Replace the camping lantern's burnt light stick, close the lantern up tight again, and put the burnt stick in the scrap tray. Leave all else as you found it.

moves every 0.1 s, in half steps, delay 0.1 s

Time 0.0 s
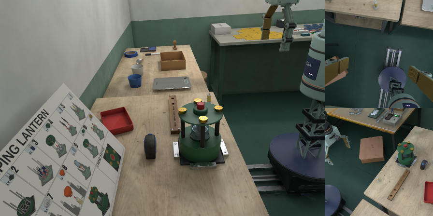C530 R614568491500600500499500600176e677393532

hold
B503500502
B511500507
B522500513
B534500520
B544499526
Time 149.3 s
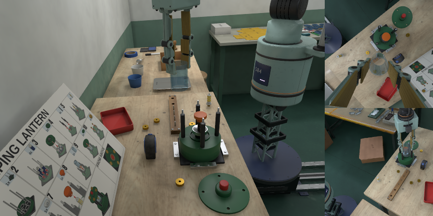C530 R508559427500600499430500429057e582414497

R437508598
R436516595
R437524593
R440538591
R445550586
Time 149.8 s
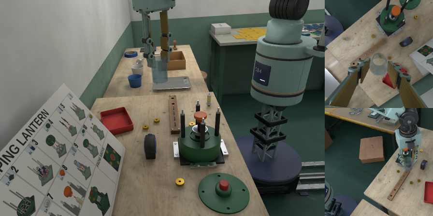C530 R491564452501600499430500428057e572414508

R450568576
R457584561
R472602542
R485608526
R493612510
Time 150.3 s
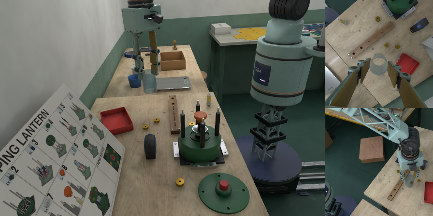C530 R482586466501600500430501428057e559424510

R499608502
R501590498
R501564498
R503542499
R501530498
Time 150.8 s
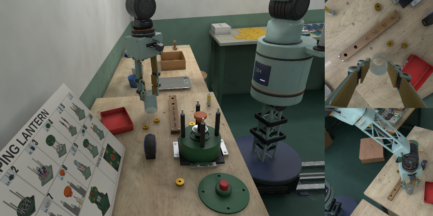C530 R482606466500600500430500429057e551434505

R503516499
hold
R500500500
hold
R500500500500500500517
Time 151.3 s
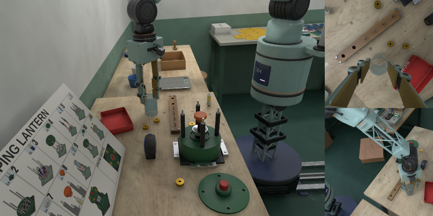C530 R482608466500600500430500429057e550435505

hold
hold
hold
R500498500
R500482500
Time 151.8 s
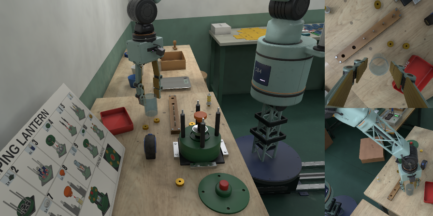C530 R482608466500600500430500429074e550435505

R500458500
R502428496
R505408489
R517400475
R528404458
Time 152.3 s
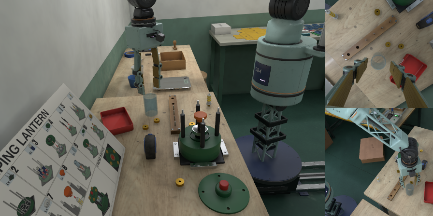C530 R483590464499600500430499429074e559425508

R541422438
R549440422501500498482
R556460412
R561472408
R562486406
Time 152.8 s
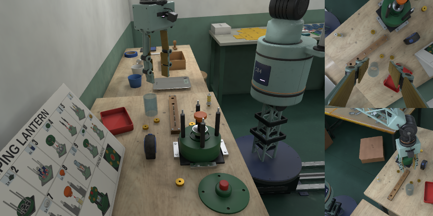C530 R494576447499600501430500429060e569419503

R562492406
R562498406
R562500406
R563502407
R564502405
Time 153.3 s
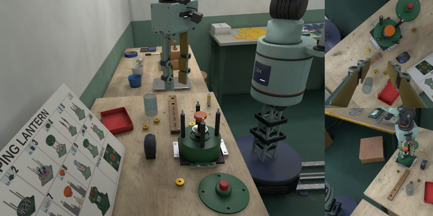C530 R512574421499600501430500429056e580421488

R562504406
R558510408
R544530431
R532552456
R513564480
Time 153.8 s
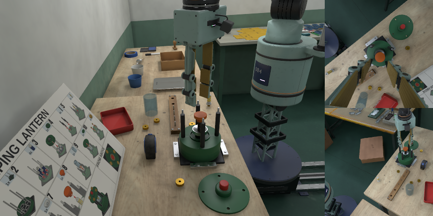C530 R525580401499600502430501428056e586426475

R504562493
R500548500
R499532502
R499516502
R499508502
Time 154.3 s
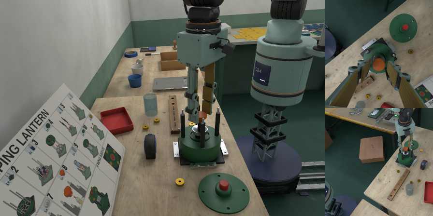C530 R526591400500600501430500429056e583431471

hold
R500500500498500499477
hold
R500500500500500500500
hold
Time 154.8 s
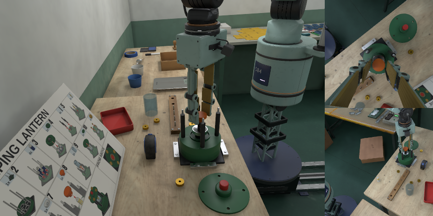C530 R525591400500600500430500429039e583431472

hold
hold
R500500500500500500493
hold
hold
R500488500500500500504
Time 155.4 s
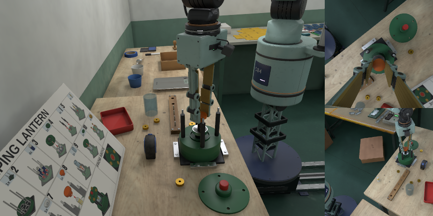C530 R526591400500600500430500429038e583431472

R500472500
R500452500
R501440503
R501432512
R500432527
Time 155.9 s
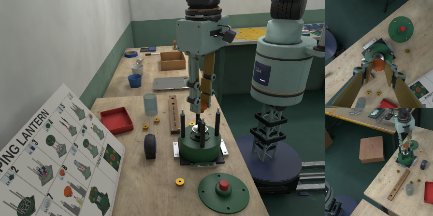C530 R526579401499600500430499429038e586425476

R499450560
R500474592
R500492610
R501502613
R501512613
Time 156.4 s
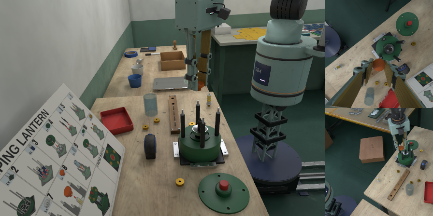C530 R526572420499600498430498429038e589415488

R499522612
R499538607
R501552599
R500574583
R501590564
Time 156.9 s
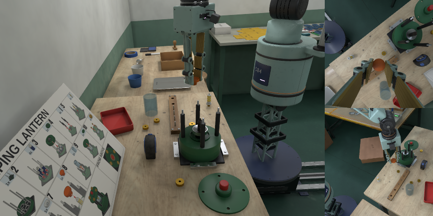C530 R526583449500600498430499429038e584410502

R499606538
R500610518
R500610504
R502604501
R500584500
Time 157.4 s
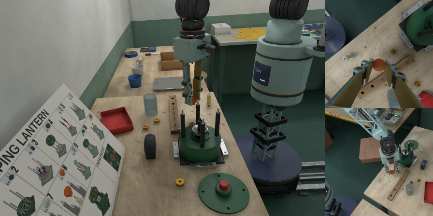C530 R526608455501600500430501428038e573421495

R500562500
R500540500
R500528500
R500514500
hold
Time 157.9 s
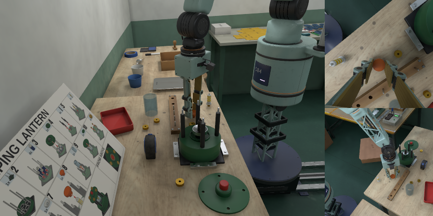C530 R526622455500600500430500428038e566431488

hold
R500500500500500500518
hold
hold
hold
R500490500
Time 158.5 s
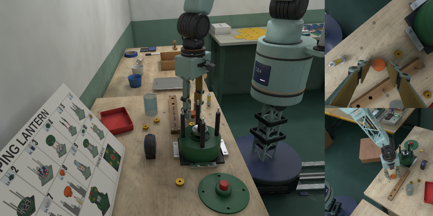C530 R526622455500600500430500429056e566431488

R500472500
R500442500
R500416500
R499396497
R500388496
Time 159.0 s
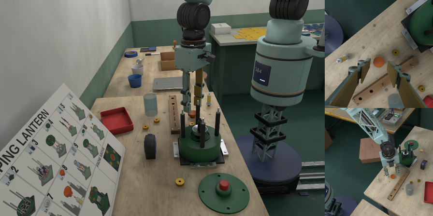C530 R526608455499600500430499429056e574420495

R499390484
R499396466
R501410442
R502426418
R499446401501500498506
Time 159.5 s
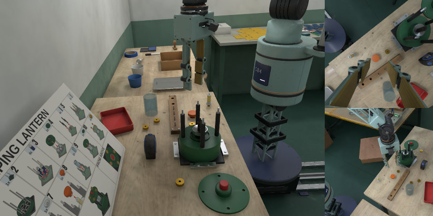C530 R526582446499600500430499429056e586410499

R499464392
R499480387
R499488383
R499498383
R498508385
